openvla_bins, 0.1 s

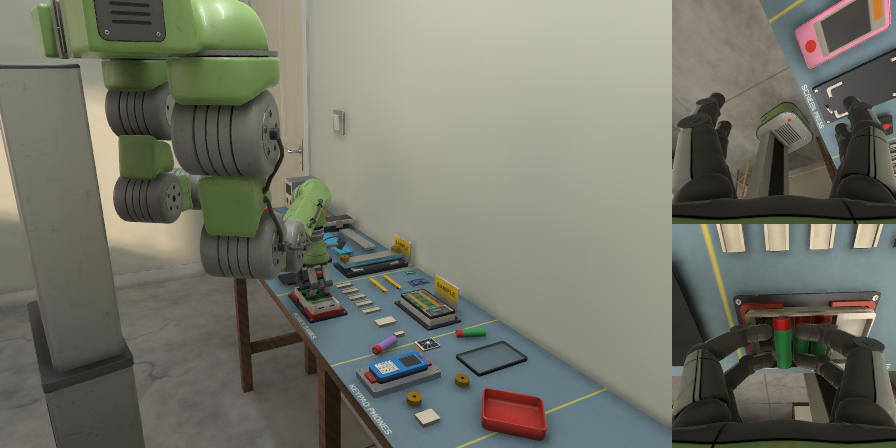R -59 176 1239, 0 95 31, 42 28 -86, 21, tips 18 -19 131, 18 18 130, -18 19 130, -18 -19 131. L -297 -8 1456, 0 95 31, 100 2 -6, 126, tips 18 74 147, 18 -74 147, -18 -74 147, -18 74 147. Base. Camera 580, 0 -95 -32

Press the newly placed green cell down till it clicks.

128 126 127 128 128 128 45 128 128 128 128 128 128 128 128 128 128 128 128 128 128 128 128 128 128 255 128 128 128 128 128 128 128 128 128 128 128 128 128 128 128
